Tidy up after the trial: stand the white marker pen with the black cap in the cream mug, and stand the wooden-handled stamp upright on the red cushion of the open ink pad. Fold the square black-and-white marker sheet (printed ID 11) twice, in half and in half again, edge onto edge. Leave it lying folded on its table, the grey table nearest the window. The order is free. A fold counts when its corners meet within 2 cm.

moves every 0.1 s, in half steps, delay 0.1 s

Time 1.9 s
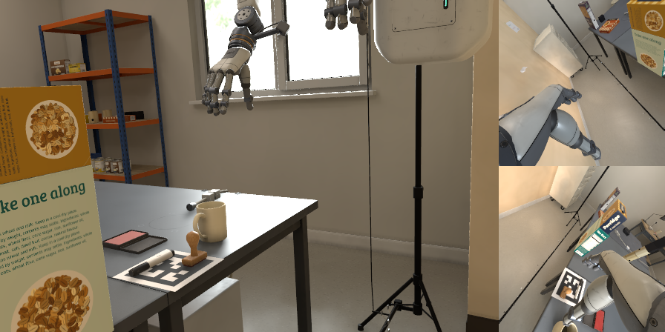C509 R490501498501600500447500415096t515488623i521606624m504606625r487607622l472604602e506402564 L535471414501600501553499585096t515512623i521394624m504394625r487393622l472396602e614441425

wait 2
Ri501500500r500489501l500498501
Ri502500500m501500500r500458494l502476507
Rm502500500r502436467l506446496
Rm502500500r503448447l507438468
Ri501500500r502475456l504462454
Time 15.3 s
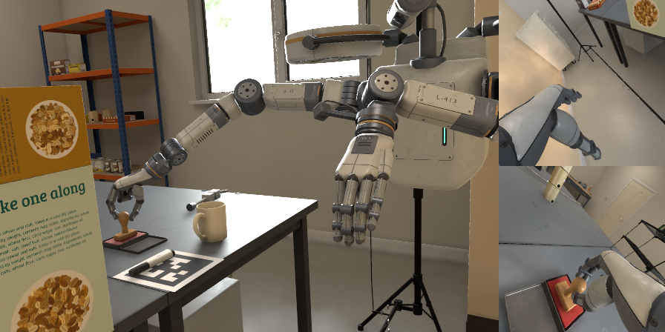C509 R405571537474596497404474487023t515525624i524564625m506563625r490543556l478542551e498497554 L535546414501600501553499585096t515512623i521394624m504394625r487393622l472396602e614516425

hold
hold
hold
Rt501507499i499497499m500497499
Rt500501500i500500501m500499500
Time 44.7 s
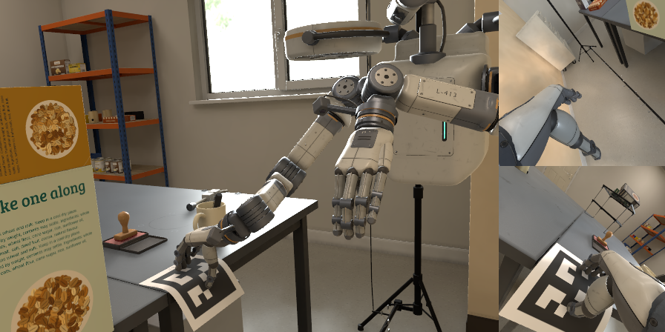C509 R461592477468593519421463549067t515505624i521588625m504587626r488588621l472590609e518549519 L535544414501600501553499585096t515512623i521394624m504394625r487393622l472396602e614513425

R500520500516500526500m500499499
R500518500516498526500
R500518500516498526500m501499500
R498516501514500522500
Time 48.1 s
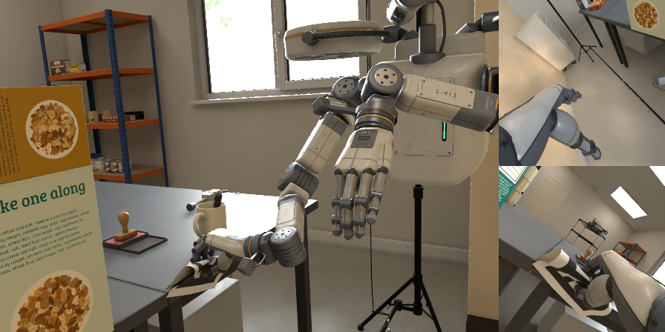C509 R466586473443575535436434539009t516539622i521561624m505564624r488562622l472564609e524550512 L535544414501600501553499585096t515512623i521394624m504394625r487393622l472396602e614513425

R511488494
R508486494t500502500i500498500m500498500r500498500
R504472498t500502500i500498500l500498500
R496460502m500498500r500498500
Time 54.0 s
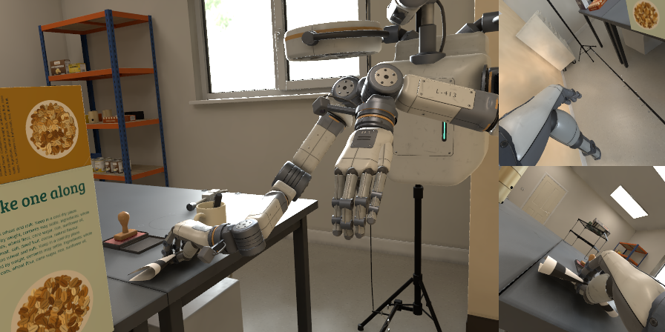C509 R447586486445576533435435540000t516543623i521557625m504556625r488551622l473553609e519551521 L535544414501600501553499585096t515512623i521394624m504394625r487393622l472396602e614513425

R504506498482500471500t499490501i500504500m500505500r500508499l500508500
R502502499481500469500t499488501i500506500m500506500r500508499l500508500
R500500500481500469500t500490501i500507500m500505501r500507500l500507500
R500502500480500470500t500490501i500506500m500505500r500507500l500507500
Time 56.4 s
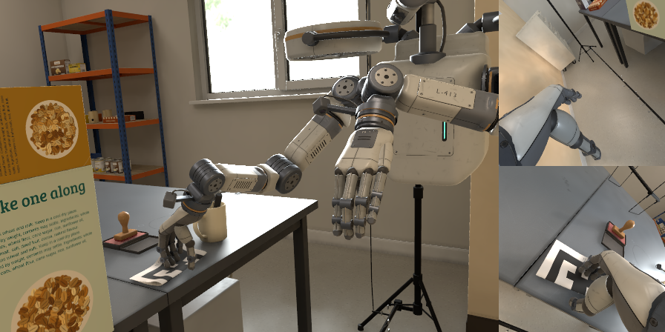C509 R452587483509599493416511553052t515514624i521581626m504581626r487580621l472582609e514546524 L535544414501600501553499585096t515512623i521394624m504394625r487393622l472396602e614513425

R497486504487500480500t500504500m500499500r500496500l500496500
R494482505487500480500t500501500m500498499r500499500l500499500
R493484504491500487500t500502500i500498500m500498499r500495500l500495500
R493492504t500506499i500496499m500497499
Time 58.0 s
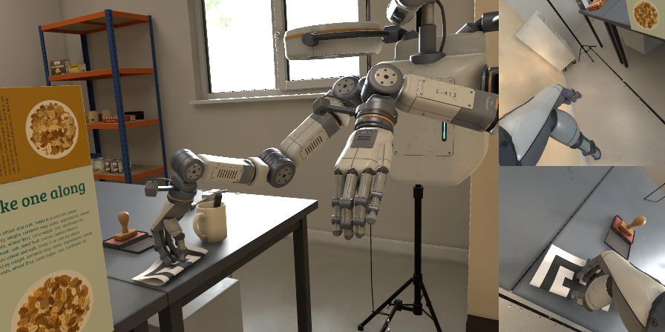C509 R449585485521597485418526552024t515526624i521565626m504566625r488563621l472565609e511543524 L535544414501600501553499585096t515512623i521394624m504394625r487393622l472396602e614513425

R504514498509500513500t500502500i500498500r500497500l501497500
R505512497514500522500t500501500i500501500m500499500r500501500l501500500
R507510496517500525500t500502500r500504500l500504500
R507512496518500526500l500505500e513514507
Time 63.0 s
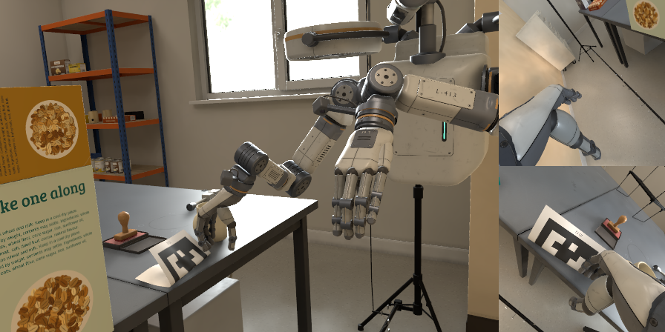C509 R475579491507599492407509535050t515515625i521579626m504580625r487580621l472581610e522554542 L535544414501600501553499585096t515512623i521394624m504394625r487393622l472396602e614513425

R480494432
R472498425
R469500424
R472502429
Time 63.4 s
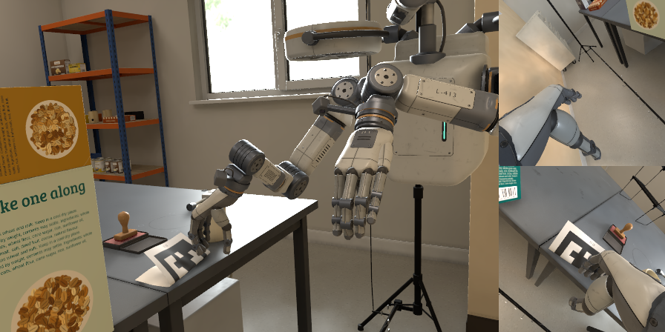C509 R470578475507599493407509535049t515514625i521579626m504579625r487580621l472581610e519551526 L535544414501600501553499585096t515512623i521394624m504394625r487393622l472396602e614513425

R478500446
R485500463
R494500480
hold
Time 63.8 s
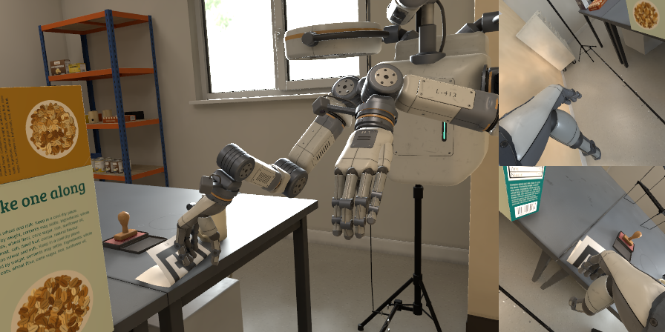C509 R466578465507599493407509535049t515514625i521579626m504579625r487580621l472581610e518548517 L535544414501600501553499585096t515512623i521394624m504394625r487393622l472396602e614513425

hold
R484508508
R468518512e489492510
R470526511500502500500e491494509
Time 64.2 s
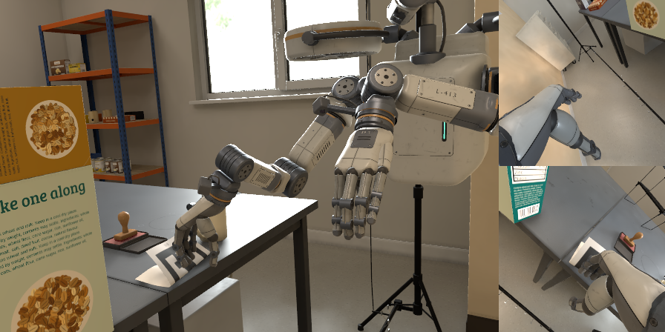C509 R464579465507599493407509535049t515514625i521579626m504579625r487580621l472581610e517547518 L535544414501600501553499585096t515512623i521394624m504394625r487393622l472396602e614513425

R480528508
R488530504
R492530502
R498522501
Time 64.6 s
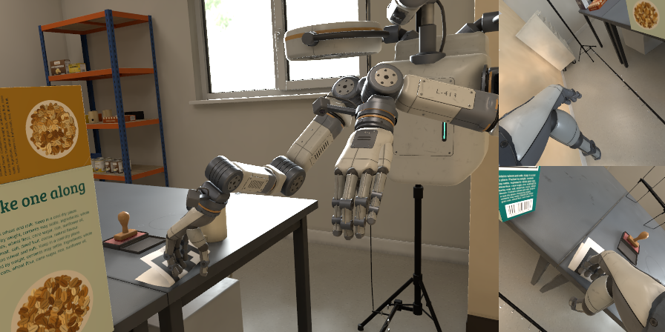C509 R460586467507599492407509536049t515514625i521579626m504579625r487580621l472581610e517547519 L535544414501600501553499585096t515512623i521394624m504394625r487393622l472396602e614513425

R503514501
R504514500
Ri500501500
R503510501m500501501
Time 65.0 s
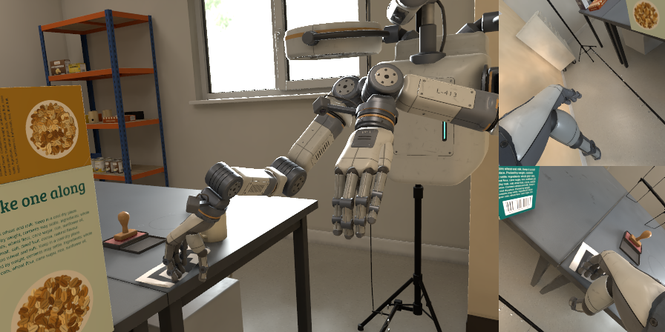C509 R459587467505600492407508536049t515514625i521578626m504579625r487580621l472581610e517548519 L535543415501600501553499585096t515512623i521394624m504394625r487393622l472396602e614513425

R503504501i500502499
R504492500
R510480497m500501501
R517468493i500500501
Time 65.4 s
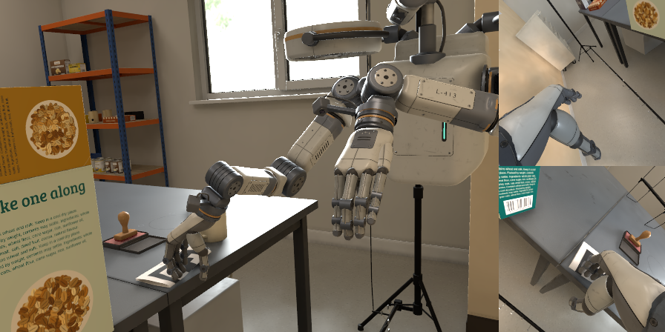C509 R460585467506600493407509536050t515514625i521580625m504580626r487580621l472581610e517547519 L535544414501600501553499585096t515512623i521394624m504394625r487393622l472396602e614513425

R525464491i500499501
R530470502
R531478515
R522488525
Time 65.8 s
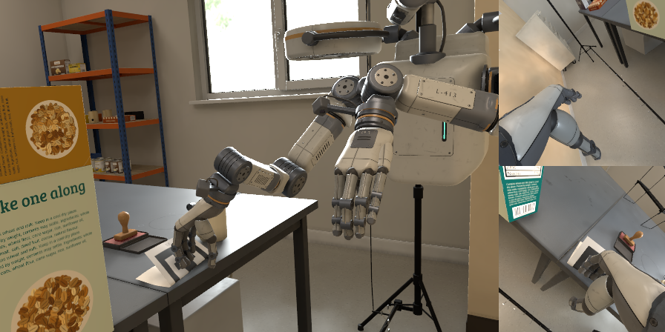C509 R466579467506600492407509536050t515514625i521579626m504580626r487580621l472581610e518549520 L535544414501600501553499585096t515512623i521394624m504394625r487393622l472396602e614513425

R514496527
R507500517
hold
hold
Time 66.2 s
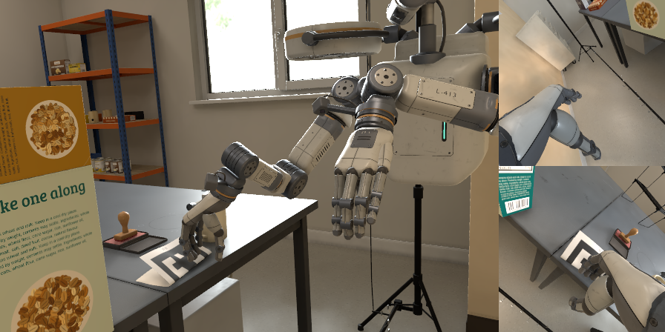C509 R468578471507599492407509536050t515514625i521579626m504580626r487580621l472581610e518550524 L535544414501600501553499585096t515512623i521394624m504394625r487393622l472396602e614513425

hold
hold
R496484502500494500500t500495500i500505500m500504500r500505500l500505500
R495468503498486501500t500491500i500509500m500508500r500509500l500508499
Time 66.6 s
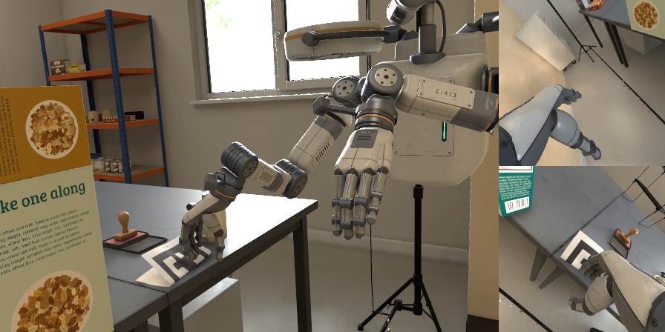C509 R468577471507599493406509534051t515514625i521580626m504580626r487580621l472583610e518550524 L535544414501600501553499585096t515512623i521394624m504394625r487393622l472396602e614513425

R490472507499476503500
R487486509501466502500
R484496508501462502500e486492541
R484498508499462503500l500501500
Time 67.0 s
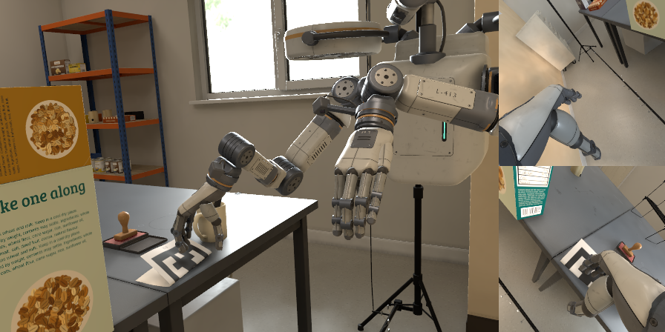C509 R465573473507600494401507512067t515506625i521588626m504588626r487588621l472589609e515548530 L535544414501600501553499585096t515512623i521394624m504394625r487393622l472396602e614513425

R487500509499462503500
R487500509498462501500
R486500507498462501500
R484502508501462502500
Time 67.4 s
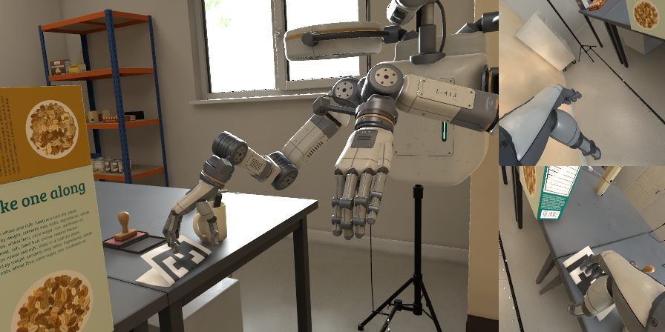C509 R462573475507600495402506483067t515505625i521588626m504588626r487588621l472590609e513546539 L535544414501600501553499585096t515512623i521394624m504394625r487393622l472396602e614513425

R485502510501462502500
R485500510499462503500
R485500510499462503500
R484500508499462503500
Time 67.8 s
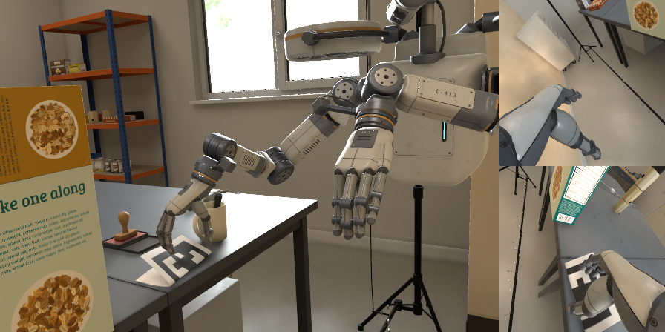C509 R459573477507600497411505455067t515505625i521588626m504588626r487588621l472590609e511544545 L535544414501600501553499585096t515512623i521394624m504394625r487393622l472396602e614513425

R486500507499462503500
R487500509499464503500
R485500510501464502500
R485500510501462502500
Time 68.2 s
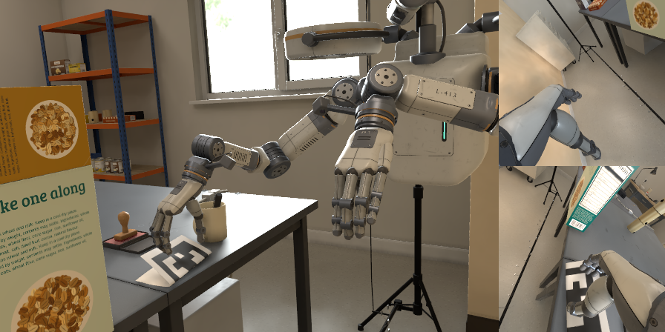C509 R455573479506600499427503432067t515505625i521588626m504588626r487588621l472590609e509540549 L535544414501600501553499585096t515512623i521394624m504394625r487393622l472396602e614513425

R485500510499462503500
R487502509499462503500
R484504508499462503500
R486510507501464502500
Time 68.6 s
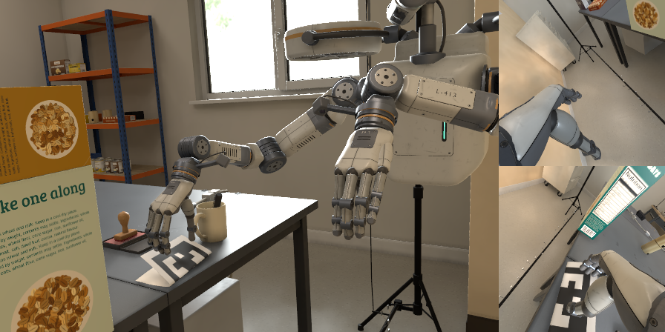C509 R452574481504600499450501414067t515505625i521588626m504588626r487588621l472590609e507537549 L535544414501600501553499585096t515512623i521394624m504394625r487393622l472396602e614513425

R489520508501474502500
R492528506500486500500
R495522503500494500500
hold
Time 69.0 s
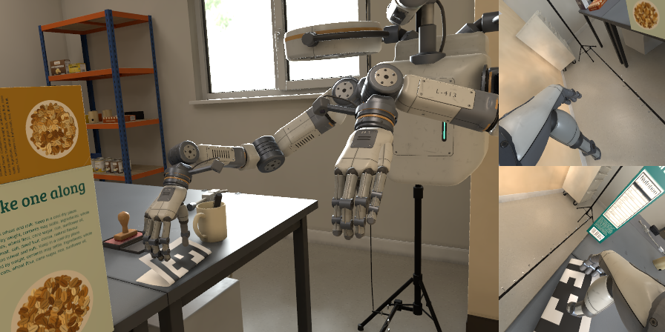C509 R450578482504600500462501408067t515505625i521588626m504588626r487588621l472590609e506537547 L535544414501600501553499585096t515512623i521394624m504394625r487393622l472396602e614513425

hold
hold
hold
R498512501
R496526502
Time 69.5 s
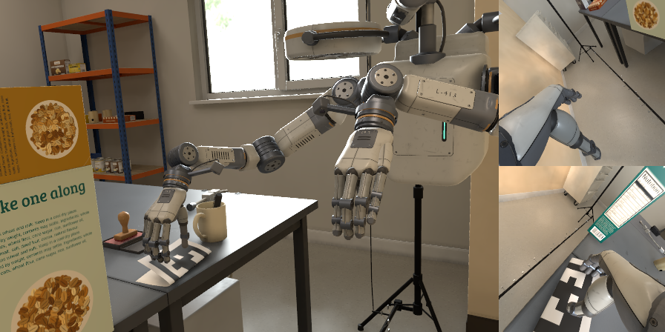C509 R450579482503600500461501408067t515505625i521588626m504588626r487588621l472590609e507537547 L535544414501600501553499585096t515512623i521394624m504394625r487393622l472396602e614513425

R496532502
R495532503
R494530501
R496526500
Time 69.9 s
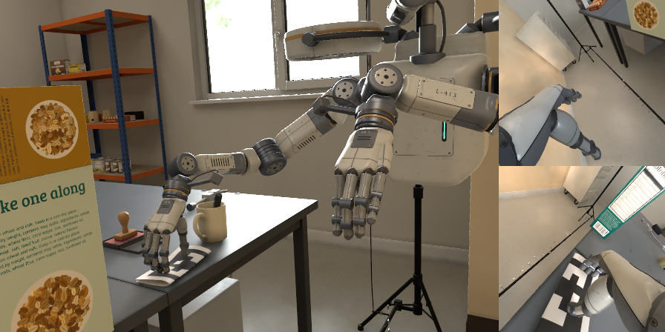C509 R449586482504600500462501408067t515505625i521588626m504588626r487588621l472590609e507539545 L535544414501600501553499585096t515512623i521394624m504394625r487393622l472396602e614513425

R498514501
hold
Rm500501500
hold
R501504502
R501506502
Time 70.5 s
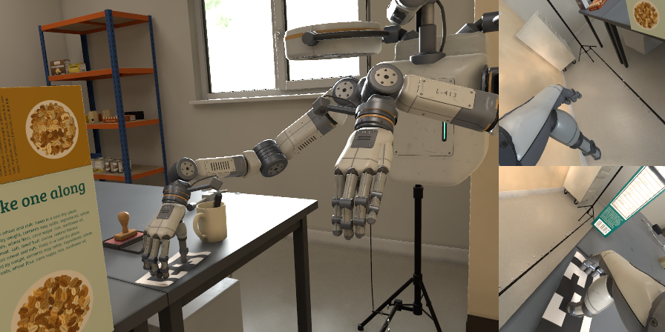C509 R448588482503600499461501408067t515505625i521588626m504588625r487588621l472590609e508539544 L535544414501600501553499585096t515512623i521394624m504394625r487393622l472396602e614513425

R500508500
hold
R501506502
R501506502502506499500m500502501
R501506502502516499500
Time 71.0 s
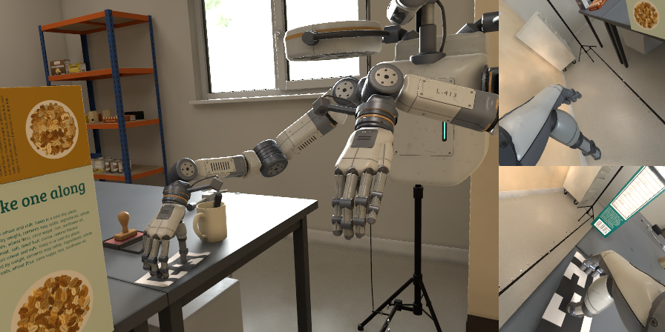C509 R448588482503600499460500408067t515505625i521588626m504587625r487588621l472590609e508540545 L535544414501600501553499585096t515512623i521394624m504394625r487393622l472396602e614513425

R502506504502524499500
R502506504503530496500
R502506504503534496500m499501501
R504506503502536499500
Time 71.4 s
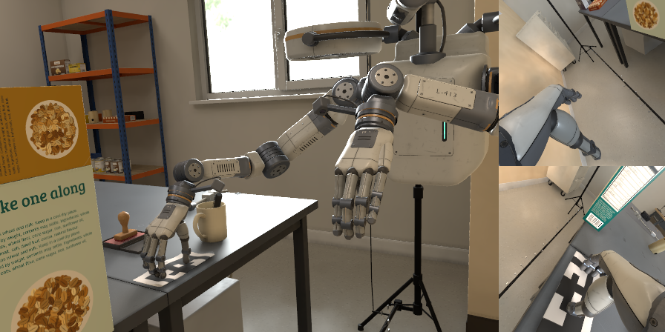C509 R448588483503600499442501419068t515505625i521588626m504589625r487588621l472590609e510541547 L535544414501600501553499585096t515512623i521394624m504394625r487393622l472396602e614513425

R504506503502538499500
R502506504504536498500t500503500m500499500r500495500l500496501
R502506504503536496500t500508500i500497500m500497500
R504506503501538497500t500510500i500496500
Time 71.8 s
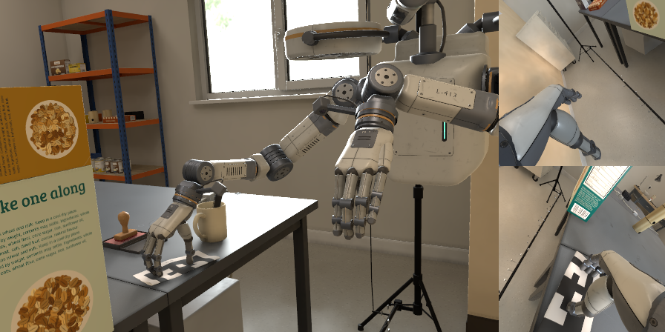C509 R449588483503600498422501437065t515508625i521588626m504589625r487585621l472587609e512544548 L535544414501600501553499585096t515512623i521394624m504394625r487393622l472396602e614513425

R504506503502538499500i500496500m500496500r500498500l500497500
R502506504504536498500i500497500m500496500r500496500l500496500
R502506504503536496500t500501500i500497500m500495500r500495500l500495500
R504506503501538497500r500495500l500496500
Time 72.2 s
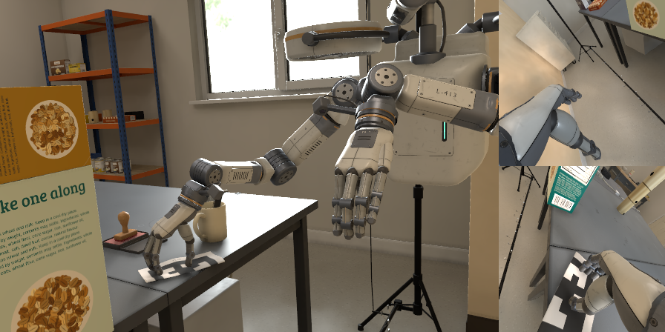C509 R449588483503600498408502460053t515515625i521583626m504584625r487581621l472582610e514547545 L535544414501600501553499585096t515512623i521394624m504394625r487393622l472396602e614513425

R504506503502538499500i500498500r500496500l500496500
R504506503502538499500m500497501r500497500
R504506503501536497500l500498500
R502506504501536497500i500499500r500498500l500498500
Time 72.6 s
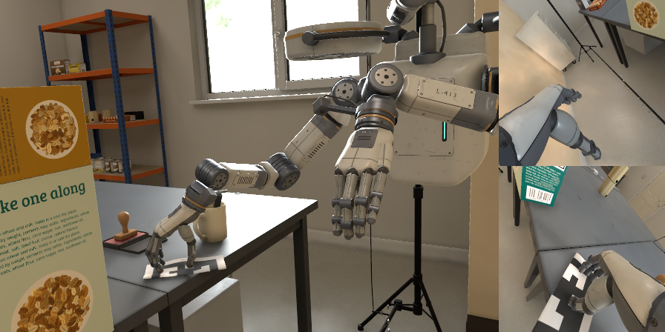C509 R449588483502600498401502486051t515515625i521581626m504581625r487576622l472578610e516549541 L535544414501600501553499585096t515512623i521394624m504394625r487393622l472396602e614513425

R502508504503538496500m500498500
R504508503503538496500
R504506503501536497500i500499500r500499500l500499500
R504506503501536497500
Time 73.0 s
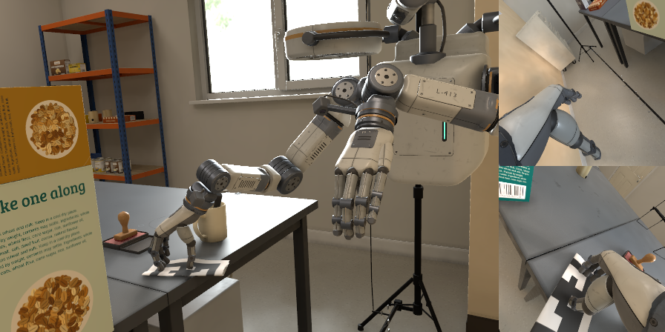C509 R450588484502600498401502513049t515515625i521580626m504580625r487575622l472577610e516550534 L535544414501600501553499585096t515512623i521394624m504394625r487393622l472396602e614513425

R502506504502538499500r500499500
R504506503502538499500t500501500
R504506503501536497500l500499500
R504506503501534497500r500499500
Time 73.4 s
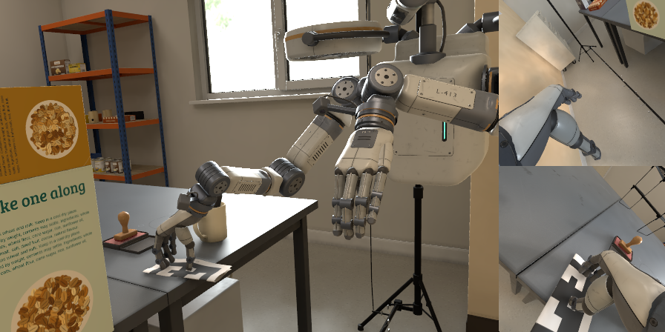C509 R450588484502600498408502539049t515515625i521579625m504579625r488574622l472576610e517550526 L535544414501600501553499585096t515512623i521394624m504394625r487393622l472396602e614513425

R504506503501528497500m500499501
R501506502501520497500
R501506502501512497500i500499500
Rt500501500l500499500
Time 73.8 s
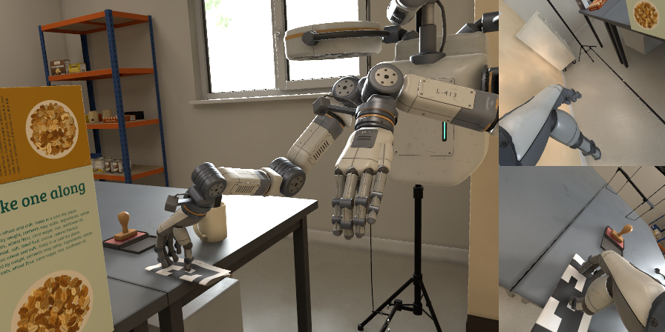C509 R450588484502600498415502553048t515516625i521579625m505578625r488573622l472576610e516548522 L535544414501600501553499585096t515512623i521394624m504394625r487393622l472396602e614513425

Rr500499500
Rm499499500
R500500500500500500500
R500500500496500497500m499500500r500502500l500502500
R500500500495500494500t500497500i500503500m500503500r500507500l500507500
R503500501495500494500t500495500i500504500m500505500r500510500l501508500
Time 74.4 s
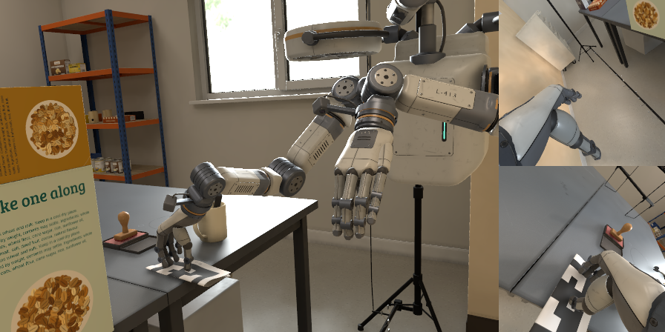C509 R450587484504600496415505553048t515516625i521579625m504578625r488575622l472577610e516548522 L535544414501600501553499585096t515512623i521394624m504394625r487393622l472396602e614513425

R504500498t500494500i500505500m500506500r500509500l501509500
R504500498499500498500t500494500i500506500m500507500r500507500l500507500
R505500497i500507500m500507500r500505500
R505502497t500495500i500508500m500508500r500505500l500504499
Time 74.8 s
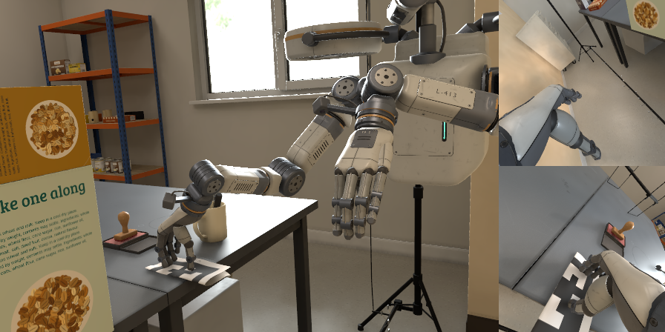C509 R451587484505600495415507553061t515509625i521586625m504585625r488585622l472588610e516548522 L535544414501600501553499585096t515512623i521394624m504394625r487393622l472396602e614513425

R504502498i500504500m500507501
R504502498i500502500
R504502495501500502500i500499500
R504504498502500504500t500503500m500499500r500496500l500496500
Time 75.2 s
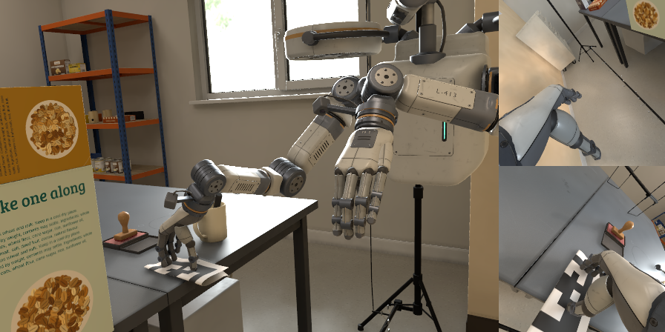C509 R452587483504600496415506553070t515506625i521590625m504591626r487588622l472590609e517549522 L535544414501600501553499585096t515512623i521394624m504394625r487393622l472396602e614513425

R502504499502500504500t500508500i500497500m500496500
Rt501513499i500495500m500495499
Ri500495500m500495500
Ri500495500m500495500r500496500l500497500
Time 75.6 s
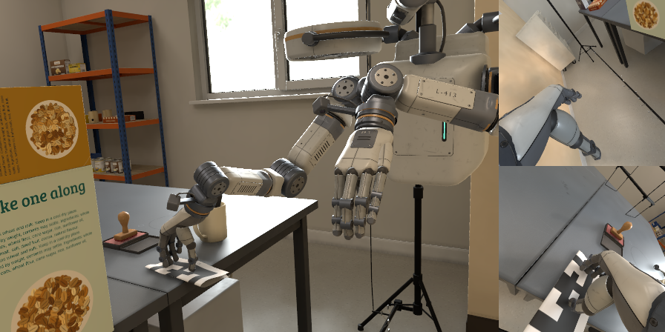C509 R452587483503600497415504553054t516517624i521585625m504587625r488584622l473586609e517549522 L535544414501600501553499585096t515512623i521394624m504394625r487393622l472396602e614513425

R500502500t500502500i500496500m500495500r500494500l500495500
Rt499500500i500497500m500495500r500494500l500494500
Ri500498500r500495500l500495500
hold
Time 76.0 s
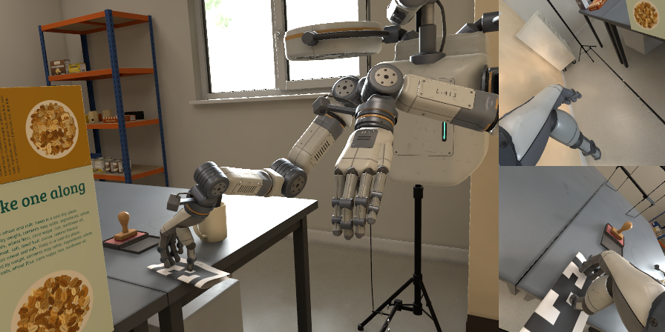C509 R452587483503600497415504553048t515518624i521581625m504581625r488578622l472580609e517549522 L535544414501600501553499585096t515512623i521394624m504394625r487393622l472396602e614513425

Ri500499500m500498500r500497500l500498500
Rt500499500
R502500499498500496500t500496501i500501500m500501501r500502500l500502501
R502498499497500495500t500491501i500505500m500506501r500509500l500506501
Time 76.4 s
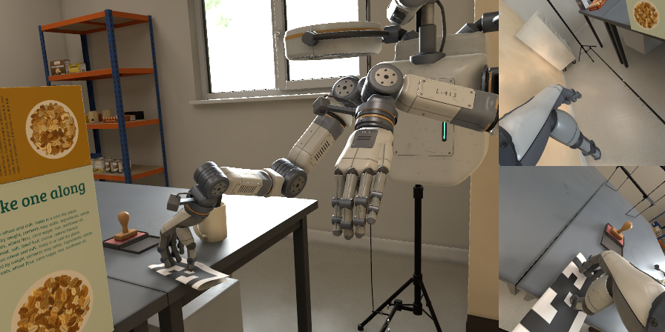C509 R452587483504600496415505553048t515517624i521581625m504580625r488576622l472578609e517549522 L535544414501600501553499585096t515512623i521394624m504394625r487393622l472396602e614513425

R502500499497500495500t500488500i500508500m500509500r500514500l500512500
R502500499t500490500i500508500m500509500l501509499
R502502499m500508500
R502502499t500497500l500502499
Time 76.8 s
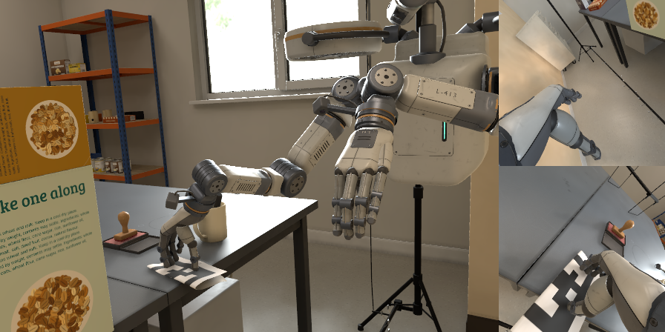C509 R453587482506600495415508553068t515505624i521589625m504589625r488589622l473588609e517549522 L535544414501600501553499585096t515512623i521394624m504394625r487393622l472396602e614513425

R502502499m500504500r500501500
hold
hold
hold
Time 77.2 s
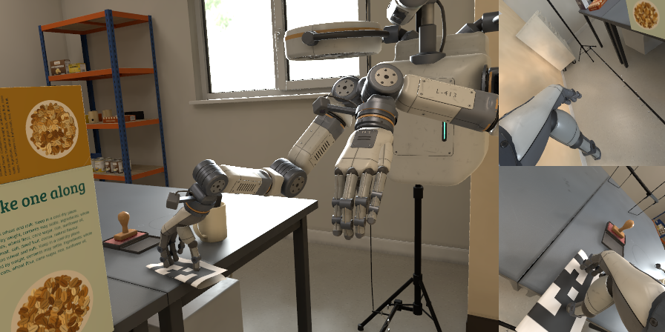C509 R453587482506600495415507553071t515504624i521590625m504591625r487590622l473588610e517549522 L535544414501600501553499585096t515512623i521394624m504394625r487393622l472396602e614513425

hold
R500488500500502500500m501500501
R498476501501504502500
R496476500502512504500m500498500
R494488501505520506500
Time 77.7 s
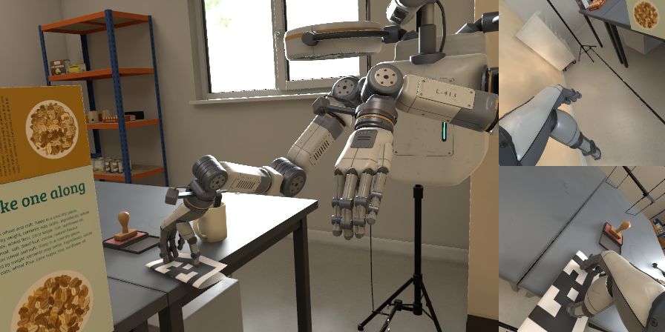C509 R453583482504600496418506557071t515504624i521590625m505591626r487590622l473588610e516548520 L535544414501600501553499585096t515512623i521394624m504394625r487393622l472396602e614513425

R496496502505522506500
R496498502503518505500m500499500
hold
hold
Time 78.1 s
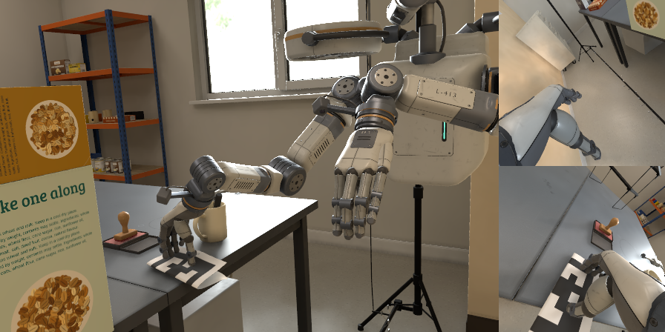C509 R452583483500600498425501566070t515504624i521590625m504590625r487590622l473588610e516546517 L535544414501600501553499585096t515512623i521394624m504394625r487393622l472396602e614513425

hold
R501510502499502498500
R502518504497504495500
R502520504495504494500
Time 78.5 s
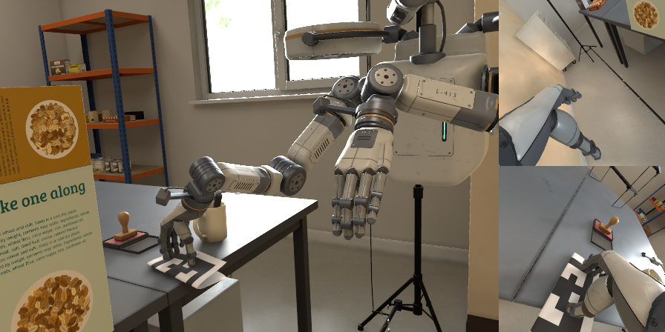C509 R452585483502600497426503568070t515504624i521590625m504590625r487590622l473588610e516546517 L535544414501600501553499585096t515512623i521394624m504394625r487393622l472396602e614513425

R502518504495502496500
hold
R500504500
hold
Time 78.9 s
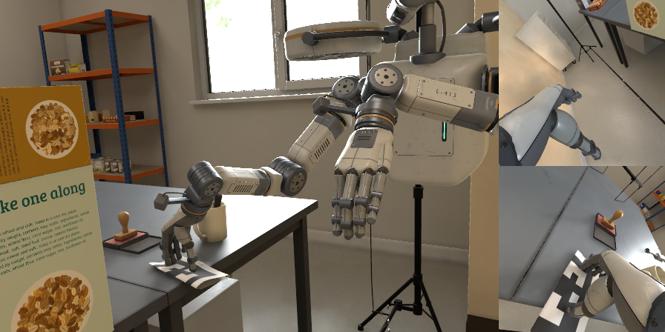C509 R452587484504600495427506568070t515504624i521590625m504589625r487590622l473588610e517547517 L535544414501600501553499585096t515512623i521394624m504394625r487393622l472396602e614513425

hold
R500502500
R503506501
R503512501
